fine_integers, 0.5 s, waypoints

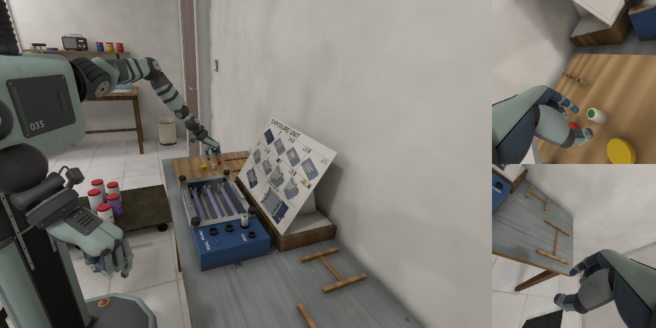R 440 -245 1042, 0 0 -100, 100 0 0, 23, tips 13 15 105, 13 64 106, 6 37 63, -8 34 55. L 342 620 866, 0 0 -100, -96 -28 0, 19, tips 13 -17 105, 13 -61 105, 5 -36 63, -8 -34 55. Base. Camera 700 -505 1376, -15 90 -42, 98 18 4
43961,-24506,104184,22205,22208,1,2282,1283,1487,10459,1288,6392,10557,551,3667,6257,-828,3365,5544,34222,62039,86587,-25120,18822,3,1917,1274,-1715,10484,1301,-6136,10525,534,-3649,6277,-824,-3367,5505,0,0,0

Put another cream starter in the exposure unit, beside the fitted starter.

43944,-24537,104185,22210,22211,10,2310,1364,1444,10453,1291,6398,10555,567,3706,6210,-830,3361,5480,35228,61006,84787,-25124,18824,-6,1933,1284,-1772,10484,1299,-6122,10526,507,-3659,6247,-825,-3362,5453,-2,12,-1
